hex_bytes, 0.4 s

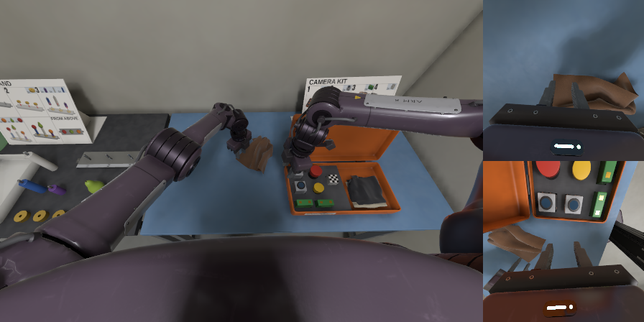R 169 559 305, -7 100 -1, 18 0 -98, 41. L -4 688 461, 5 100 -5, 66 0 75, 32. Base. Head -3 58. Camera 722, 0 85 52, 100 0 0

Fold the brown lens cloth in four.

800800800800800800A158337FC8CF800800800B63800800800800800
